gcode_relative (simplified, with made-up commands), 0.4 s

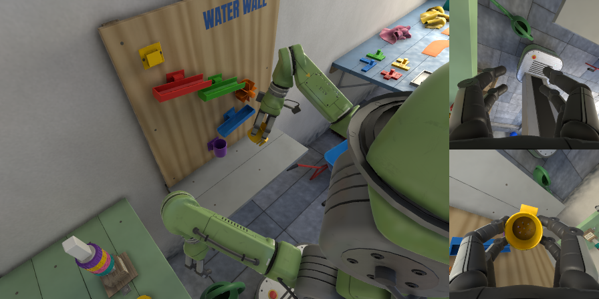R 484 -69 973, 9 32 -94, -57 79 21, 41, tips 19 -29 146, 18 28 146, -18 28 146, -18 -28 146. L 308 304 847, -16 -8 -98, 33 -94 2, 60, tips 19 38 146, 18 -38 146, -18 -38 146, -18 38 147. Base. Camera 101 379 1559, 52 -39 -76, -65 -76 -5

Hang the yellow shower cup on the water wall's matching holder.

T1 G91 G1 X16.6 Y53.2 Z73.1 A-7.5 B-9.6 C25.6 S25.6
T2 G91 G1 X0.0 Y0.0 Z0.0 A0.0 B0.0 C0.0 S60.3
